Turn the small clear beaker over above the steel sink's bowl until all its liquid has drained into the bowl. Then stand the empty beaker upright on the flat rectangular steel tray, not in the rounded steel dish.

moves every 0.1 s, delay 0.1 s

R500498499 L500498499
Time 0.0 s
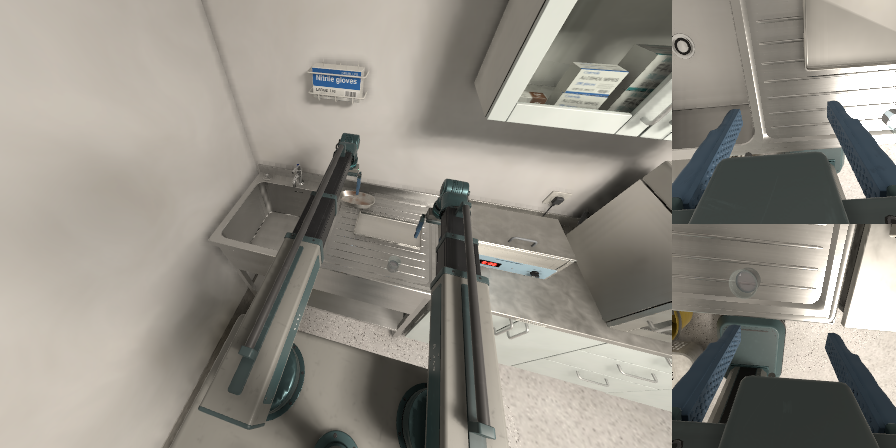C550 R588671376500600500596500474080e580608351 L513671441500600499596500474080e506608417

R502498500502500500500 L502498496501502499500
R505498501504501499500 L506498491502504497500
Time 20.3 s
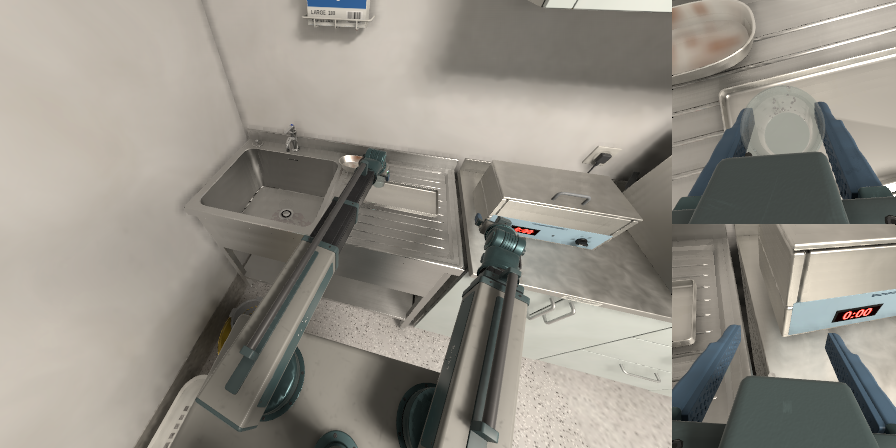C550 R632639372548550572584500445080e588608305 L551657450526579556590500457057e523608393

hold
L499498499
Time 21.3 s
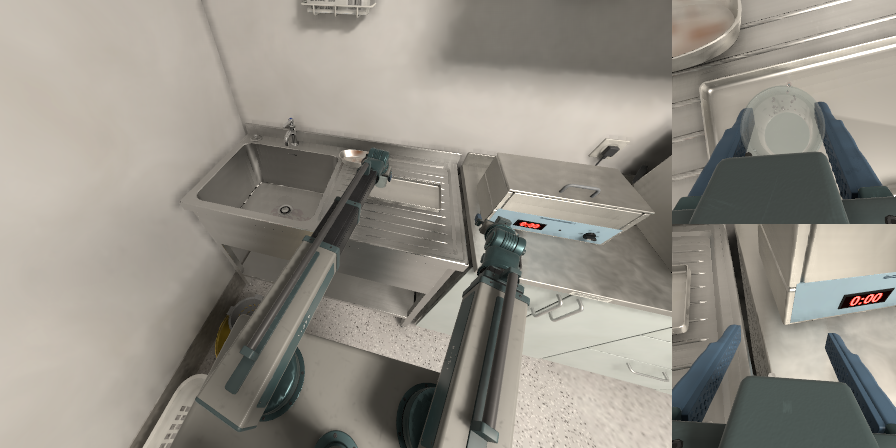C550 R632640372547551572584500445080e588606305 L552658450526579555590500457057e525606393

R499510499e499513500 L499510499e499513498
hold
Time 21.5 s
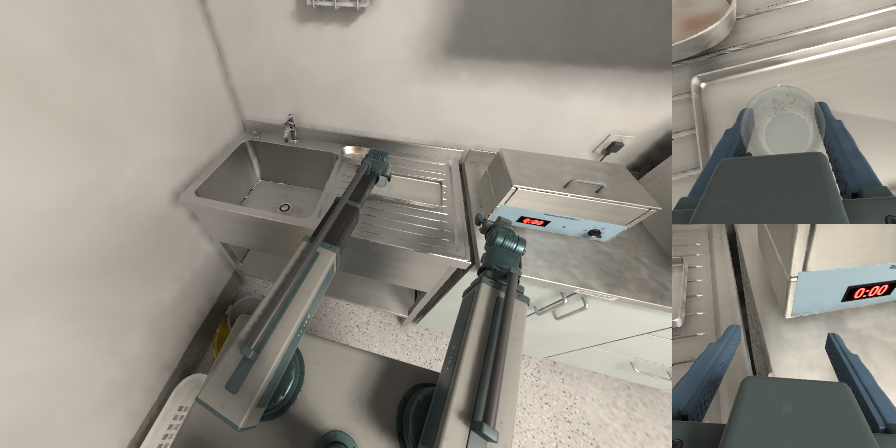C550 R632639372547550572584500445080e588607305 L552657450526579556590500457057e524607393

hold
hold
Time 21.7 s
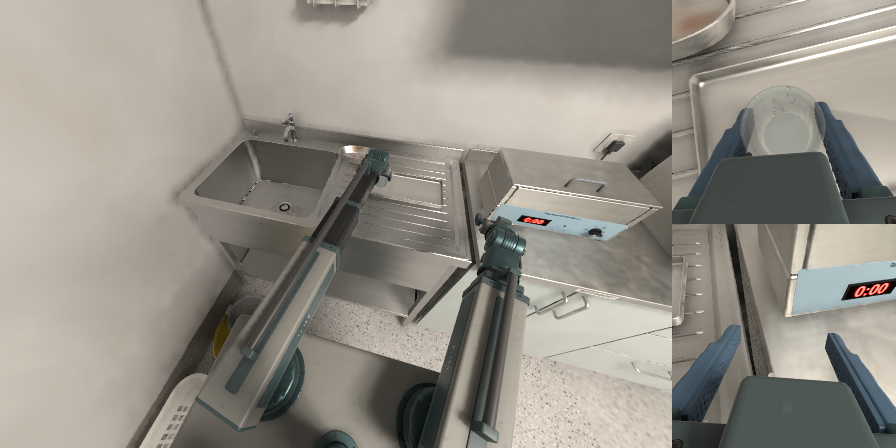C550 R632639372548550573584500445080e588608305 L552657450527579556590500457057e524608393

hold
L499499500500500500500
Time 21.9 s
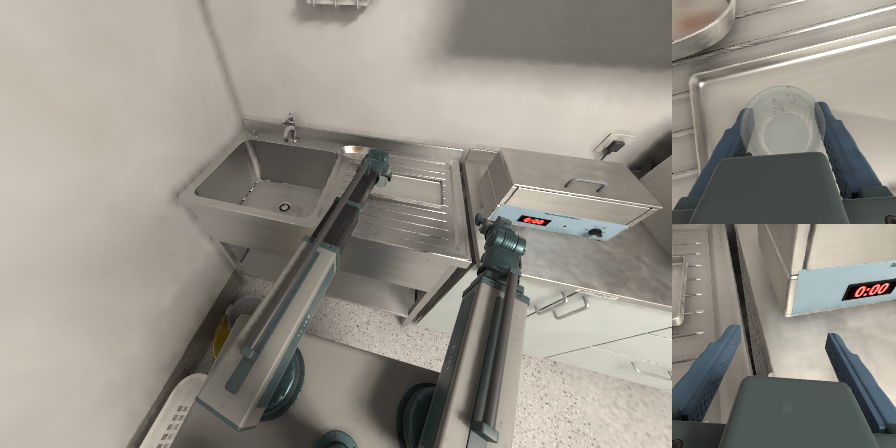C550 R632639372548550572584500445080e588608305 L552657450527579556590500457057e524608393

hold
hold
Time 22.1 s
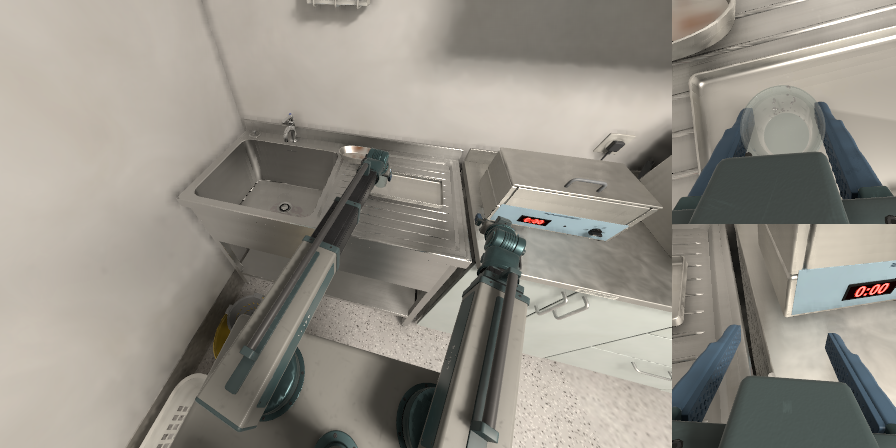C550 R632639372548550572584500445080e588608305 L552657450527579556590500457057e524608393

hold
L499499500500500500523
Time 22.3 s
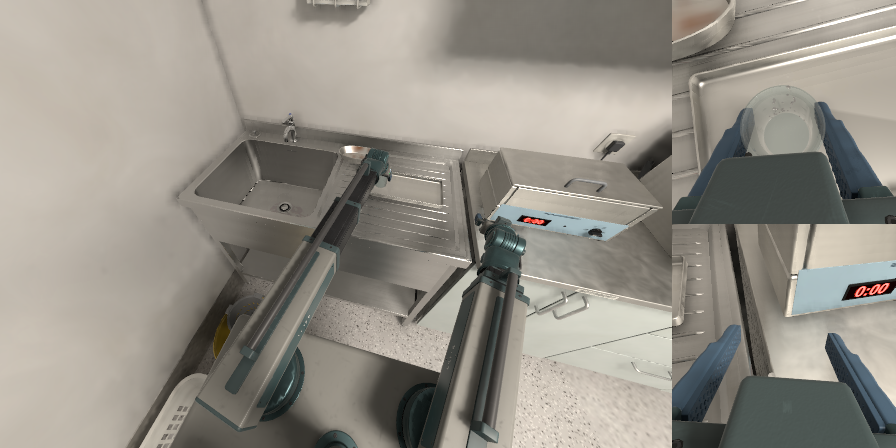C550 R632639372548550572584500445080e588608305 L552657450527579556590500457057e524608393

hold
hold
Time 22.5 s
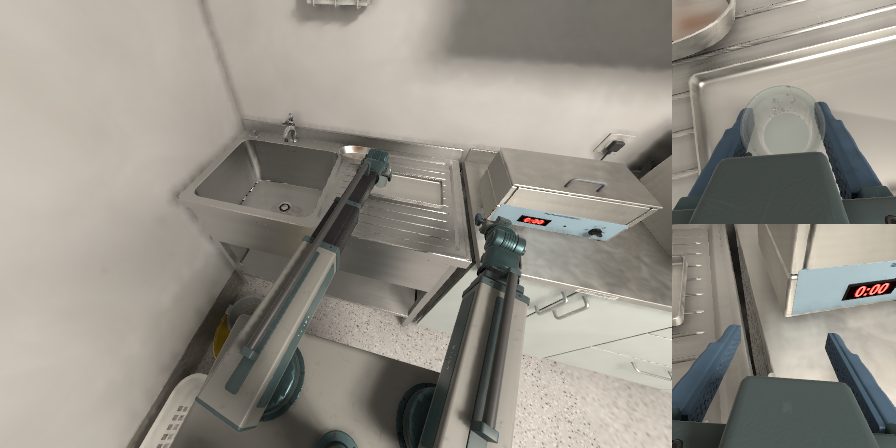C550 R632639372548550572584500445080e588608305 L552657450527579556590500457057e524608393

hold
L500498499
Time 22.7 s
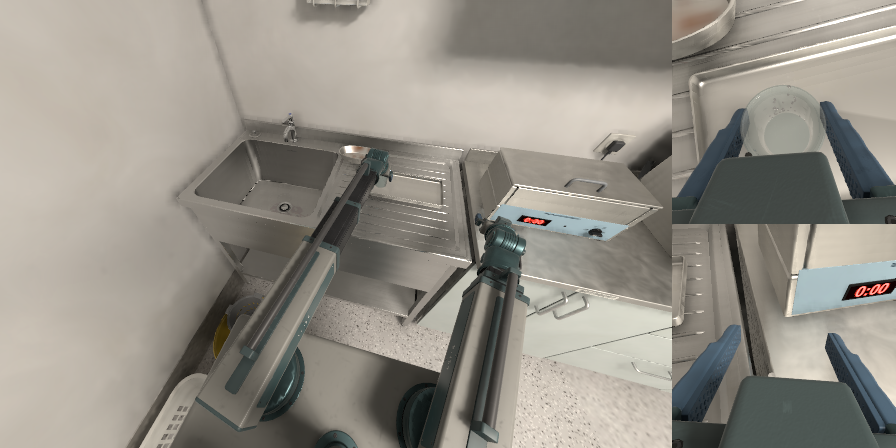C550 R632639372548550572584500445080e588608305 L552657450527579556590500457074e524608393

hold
hold
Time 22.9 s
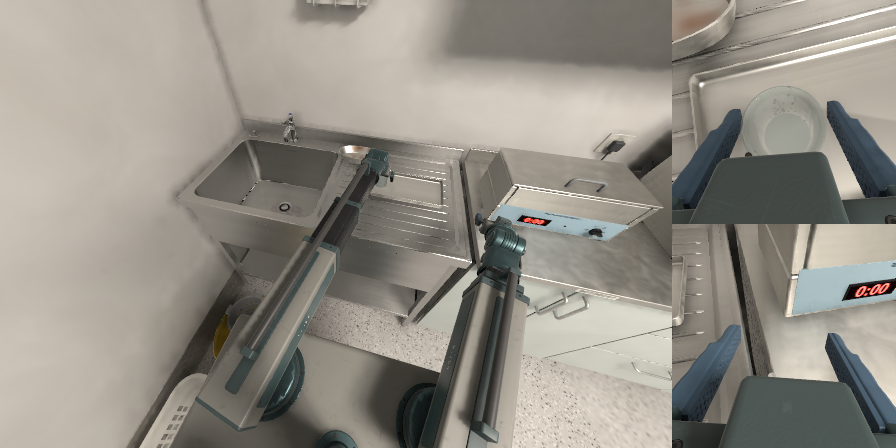C550 R632639372548550572584500445080e588608305 L552657450527579556590500457080e524608393

hold
hold
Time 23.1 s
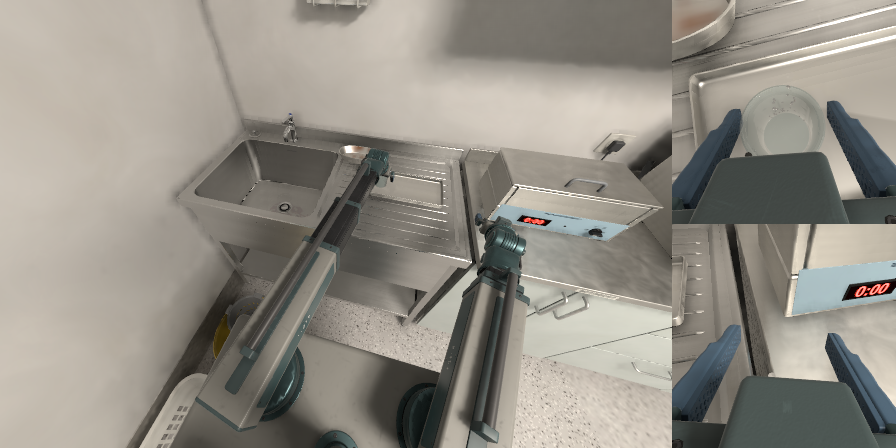C550 R632639372548550572584500445080e588608305 L552657450527579556590500457080e524608393

hold
hold
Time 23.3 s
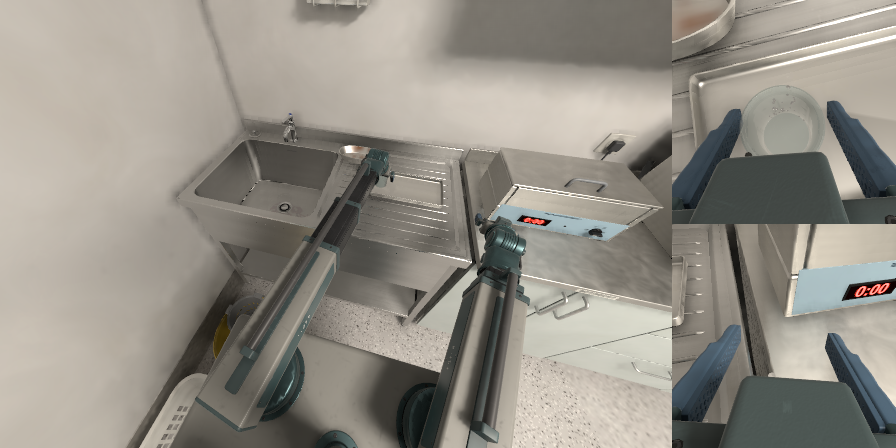C550 R632639372548550572584500445080e588608305 L552657450527579556590500457080e524608393

hold
R500497499 L500496499
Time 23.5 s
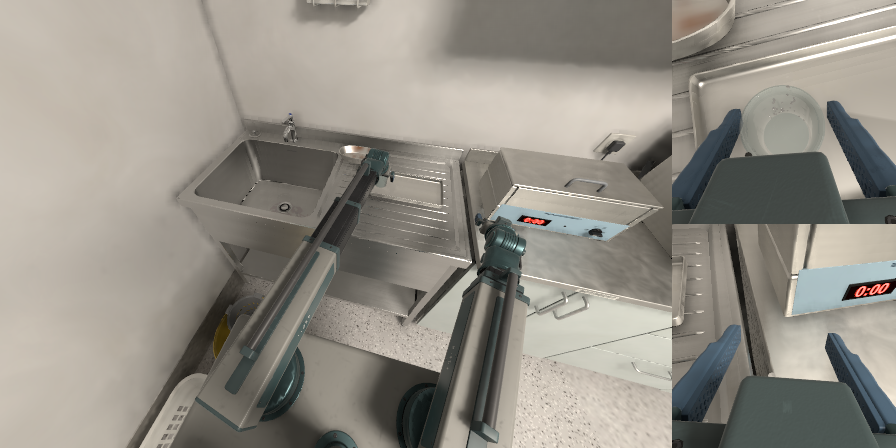C550 R632639372548550572584500445080e588608305 L552657450527579556590500457080e524608393

R500491499e500493500 L500491499e501493501
R499484499e500486500 L499484499e500486501
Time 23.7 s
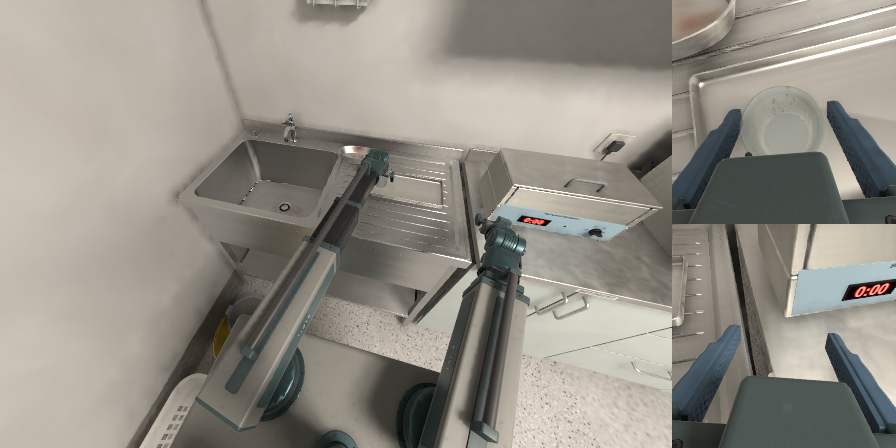C550 R632639372547550572584500445080e588608305 L552657450527579556590500457080e524608393

R499477499e499480500 L499477500e500480500
R499471499e499477499 L499471500e499477498
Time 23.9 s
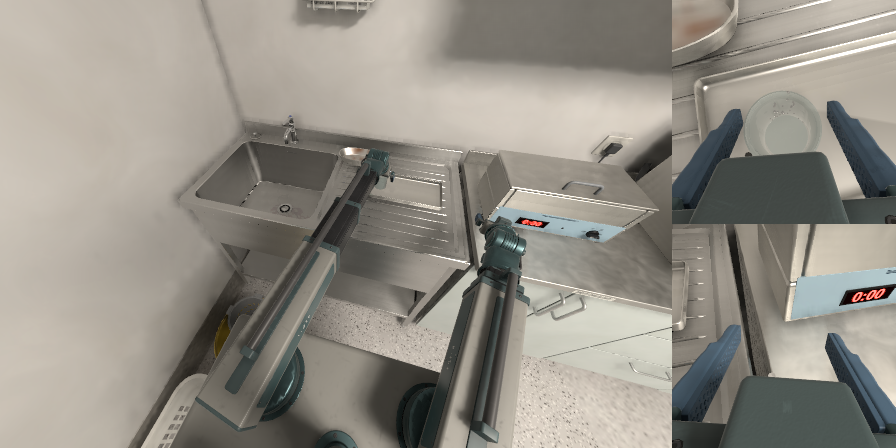C550 R632639372548550573584500445080e588609305 L552657450527579556590500457080e524609393

R500469499e499477499 L500469499e499477497
R499471499e499477499 L499470499e499477497
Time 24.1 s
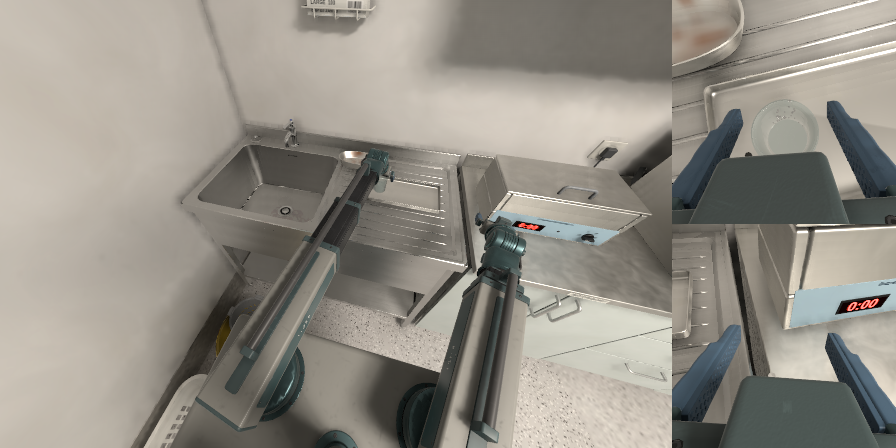C550 R632639372548549573584500445080e588609305 L552657450527578557590500457080e524609393

R499472500e500477500 L500471499e500477499
R499473500e500477501 L499472500e500477500
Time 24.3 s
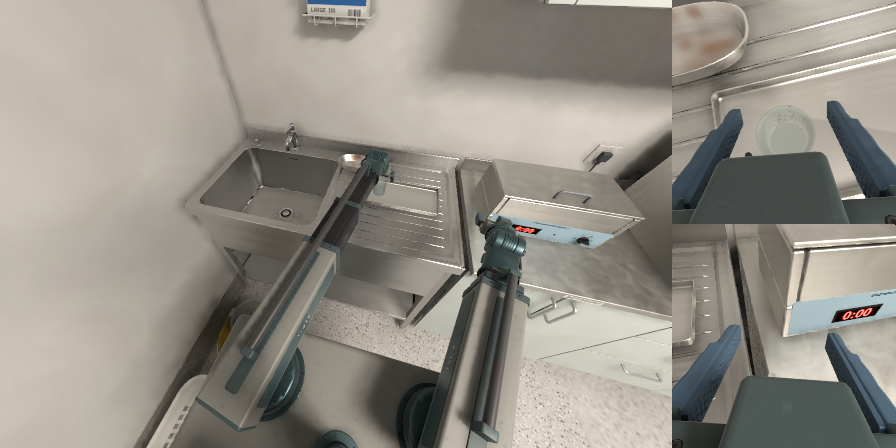C550 R632638372548549573584500445080e588609305 L552657450527578557590500457080e524609392

R500472499e500477500 L500471499e500477499
R500472499e500477500 L499471499e500477499
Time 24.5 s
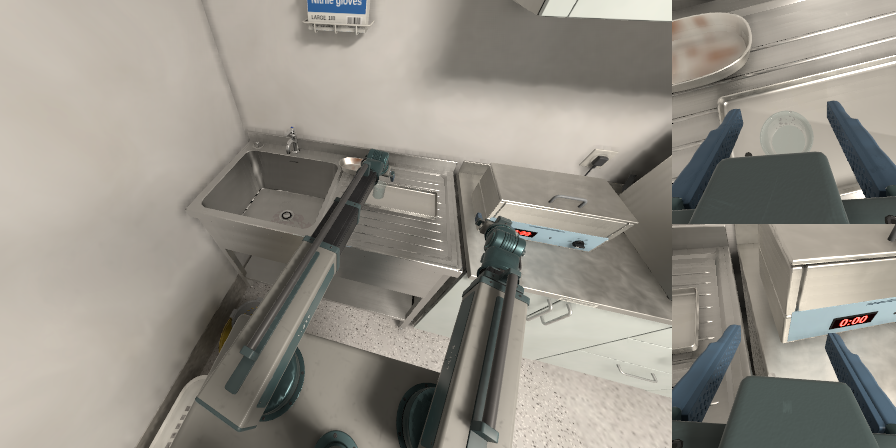C550 R632638372548549573584500445080e588608305 L552657450527578557590500457080e524608392

R499473499e500477500 L499472499e500477499
R499477499e501477501 L499475499e501477502
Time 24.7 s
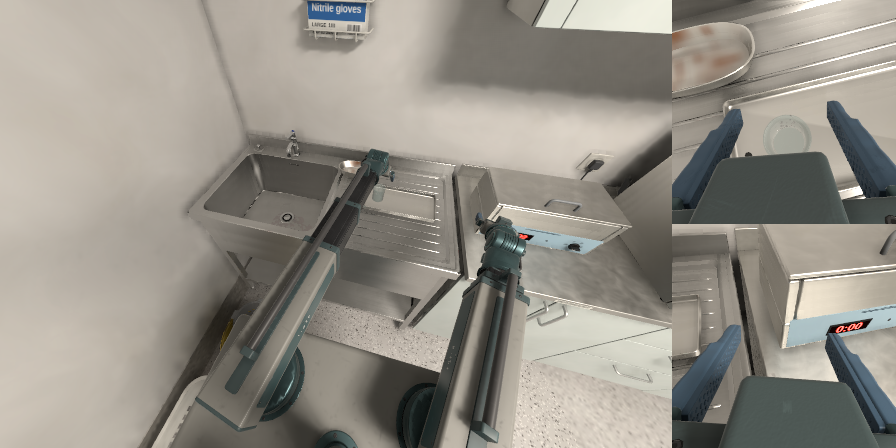C550 R632638372548548573584500445080e588609305 L552656450527577557590500457080e524609392

R499483499e501481502 L500482499e502481504
hold
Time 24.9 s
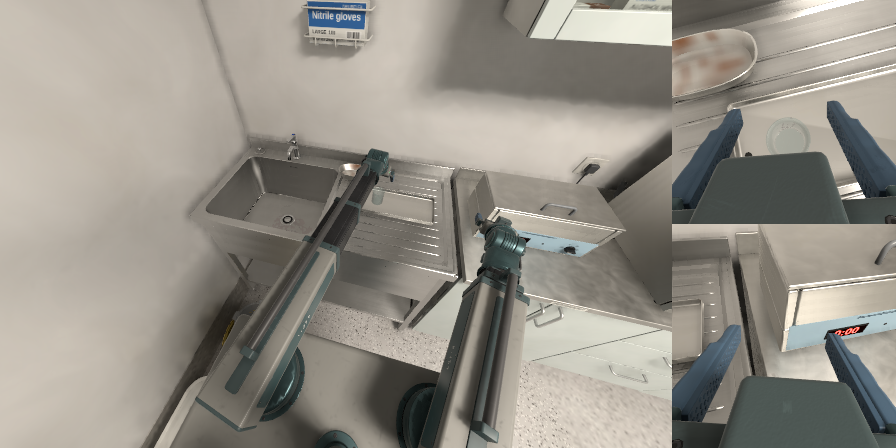C550 R632639372548549573584500445080e588609305 L552657450527578556590500457080e524609392

hold
L499499499
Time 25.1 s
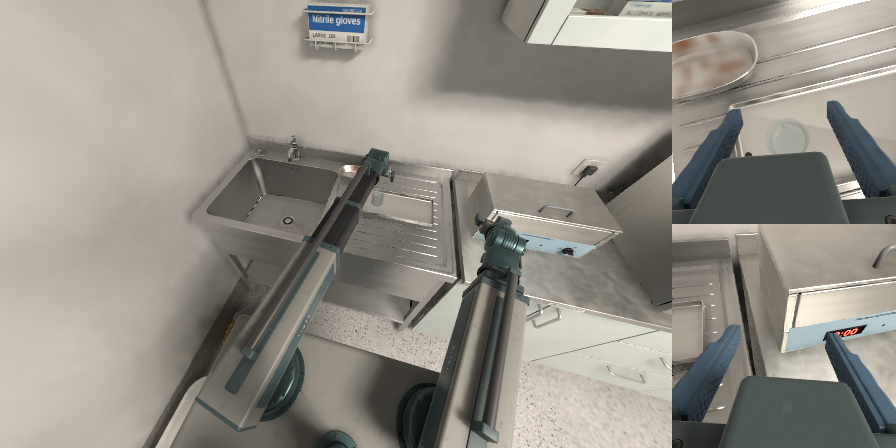C550 R632639372548550572584500445080e588608305 L552657450527579556590500457080e525608393

hold
L499498499
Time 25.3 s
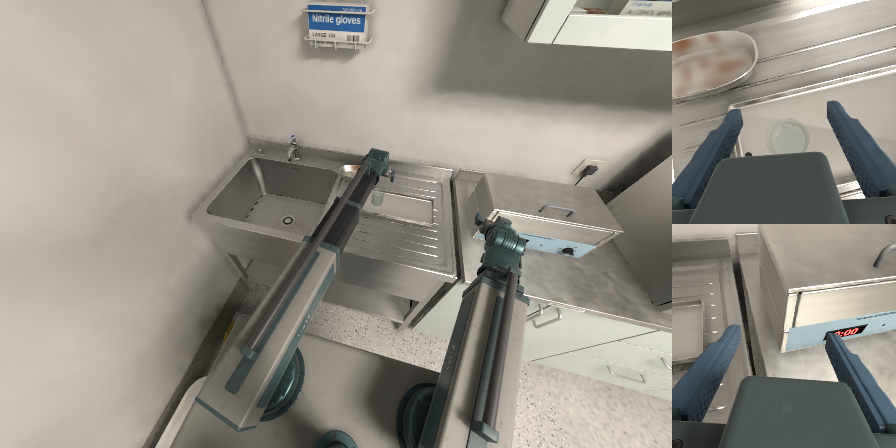C550 R632639372548550572584500445080e588608305 L552657450527578556590500457080e525608393

hold
hold
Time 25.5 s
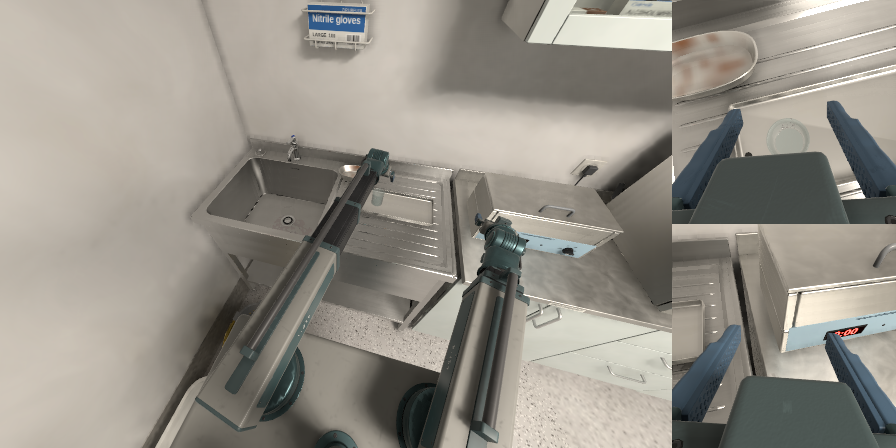C550 R632639372548550573584500445080e588608305 L552657450527578556590500457080e525608393

hold
hold
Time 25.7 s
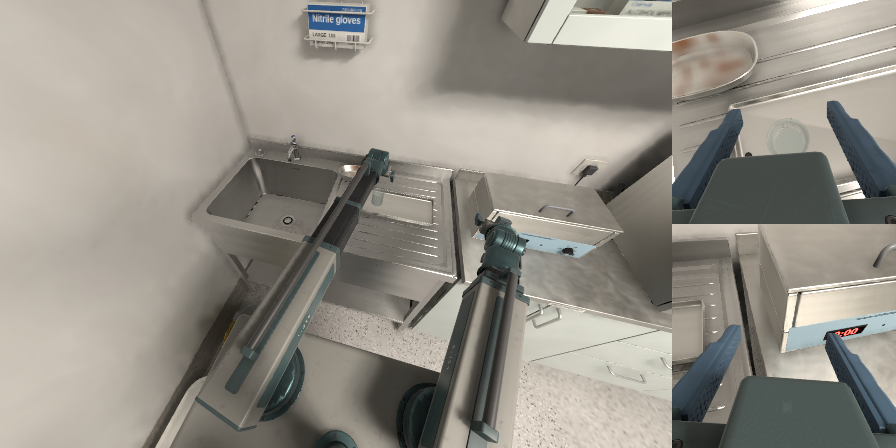C550 R632639372548550573584500445080e588608305 L552657450527579556590500457080e525608393

hold
hold
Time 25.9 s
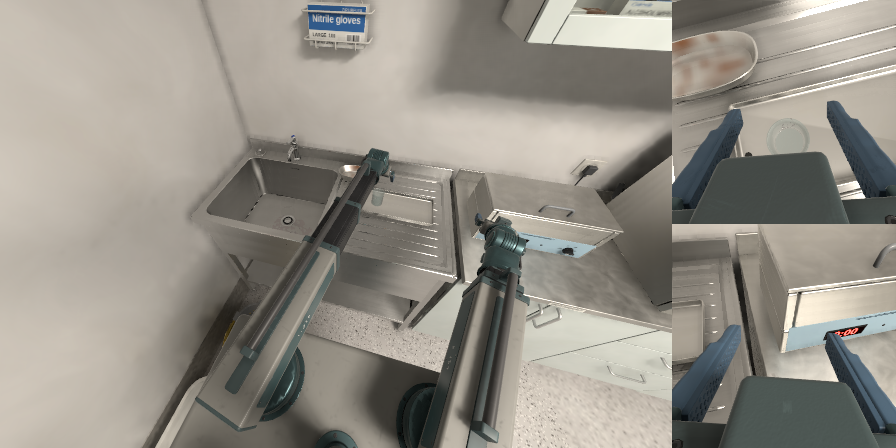C550 R632639372548550573584500445080e588608305 L552657450527579556590500457080e525608393

hold
hold
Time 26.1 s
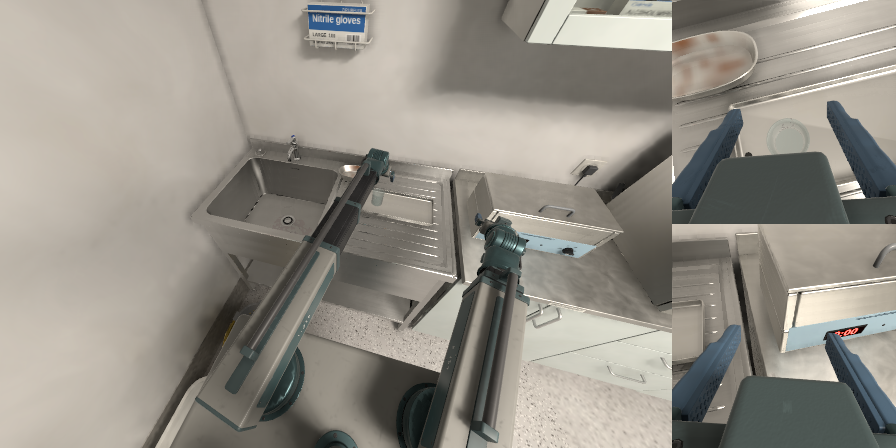C550 R632639372548550573584500445080e588608305 L552657450527579556590500457080e525608393

hold
hold
